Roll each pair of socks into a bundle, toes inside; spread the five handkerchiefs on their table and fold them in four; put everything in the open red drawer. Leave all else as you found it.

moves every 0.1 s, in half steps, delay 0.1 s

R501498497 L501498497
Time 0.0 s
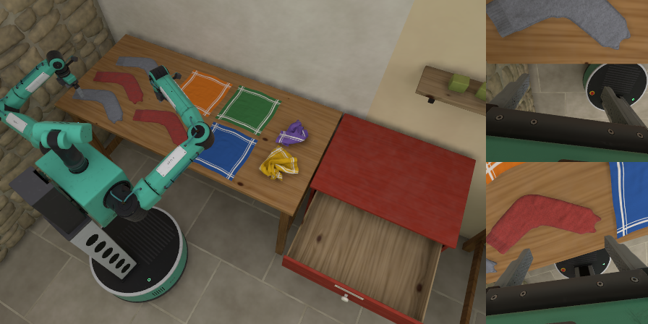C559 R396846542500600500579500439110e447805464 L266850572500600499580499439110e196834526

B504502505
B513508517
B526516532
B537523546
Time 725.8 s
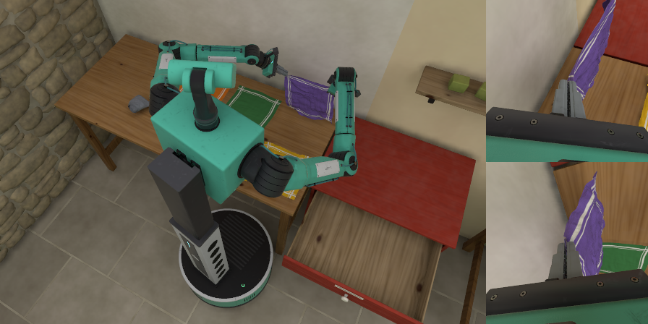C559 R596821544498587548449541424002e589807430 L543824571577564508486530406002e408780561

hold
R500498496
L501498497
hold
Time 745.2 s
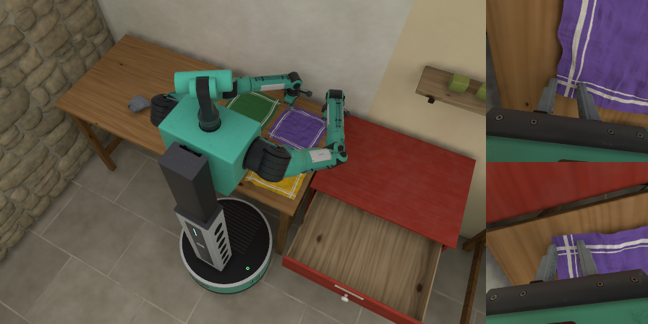C559 R604899552500600500449500414030e589838460 L554901581500600500448500415030e469823549

R498502496
R495502496500500500495e503496501 L494502496500500500490
R495502494 L493502495
R495502494500500500494 L493502495500500500493
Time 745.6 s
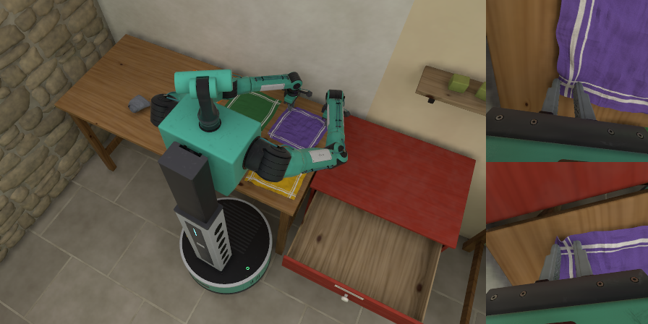C559 R604899552500600501449500414019e590838459 L554901580500600500448500415020e469823549

R494502492 L492502493
R495502491497500499495 L494502492500500500496
R495502491 L494502492
R495502494500500500497 L492502493500500500494
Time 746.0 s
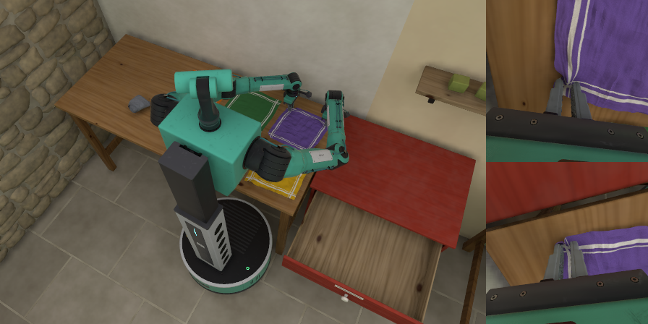C559 R603899551500600501449501414011e590838458 L554901580500600501448500415013e468824550

R495502494
R496504493 L491504496500500500495
R496504493498500501495 L490506494500500500495
R495502491
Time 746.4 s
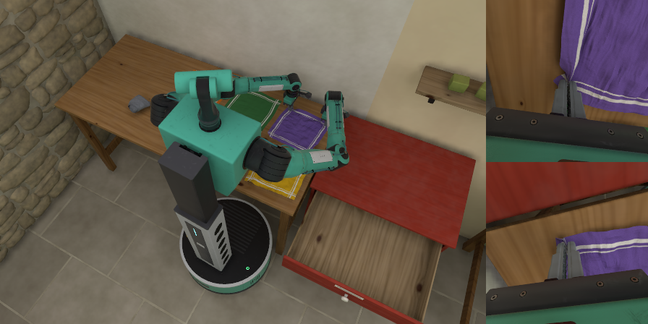C559 R603899550500600501449501414003e591838457 L553901578500600501448501415002e466824551

L494504496
L494504496498500501500
hold
hold
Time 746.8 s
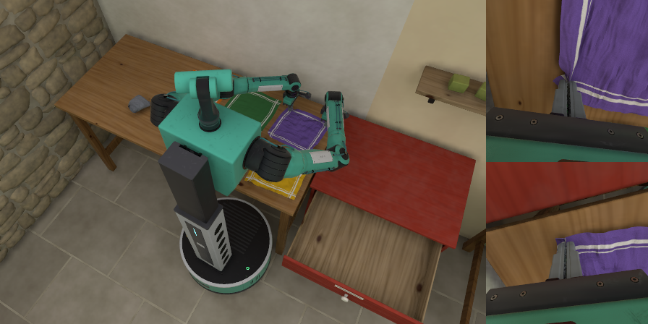C559 R602899549500600500449500414001e591838456 L553901578501600501448501415002e465824551

R495492496502502499500 L493494495502498499500
R494480492504502498500 L491484491504498498500e487494514
R492470488504500495500 L488472490504500498500
R490466485504498495500 L487466488505500497500
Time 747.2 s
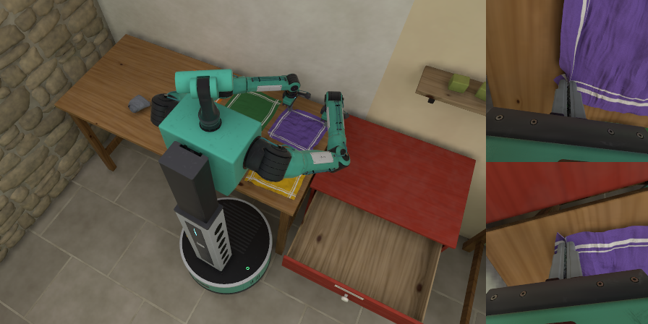C559 R602898549500600501448501415001e592839454 L552900577501600501448502414002e463824553

R488464481509500495500 L487466484509500495500
R486464480512500494500 L486464480512500492500
R484464477513500491500 L483462475513500491500
R482462473515500490500 L479462472516500492500
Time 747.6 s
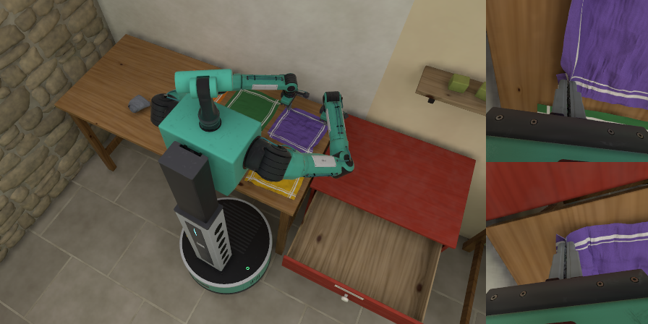C559 R600890545505600508448509415001e595839447 L550893574505600508449510415002e456823558

R479466468515500490500 L477466469516500492500
R479472468513500491500 L477472469513500491500
R479478468516500492500e512498453 L477480469515500490500
R479484468518500491500 L477484469517500489500
